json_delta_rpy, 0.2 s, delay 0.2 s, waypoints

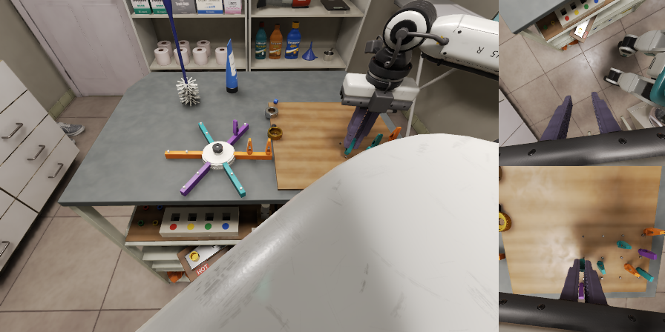R 250 -511 67, 0 0 -100, -78 -63 0, 10. L 359 180 178, 0 0 -100, -88 -48 0, 40. Base. Head -42 50. Camera 126 -52 456, 47 -43 -77, -67 -74 0

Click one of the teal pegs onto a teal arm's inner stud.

{"right": {"position": {"x": 47.5, "y": 80.9, "z": 7.6}, "rotation": {"roll": 0.0, "pitch": 0.1, "yaw": 11.2}, "grip": 0.00}, "left": {"position": {"x": 0.5, "y": 0.2, "z": -0.4}, "rotation": {"roll": -0.2, "pitch": 0.1, "yaw": 0.0}}, "base": {"forward": -0.2, "left": 0.0, "turn_left": 0.0}, "head": {"pan": 0.1, "tilt": 0.0}}
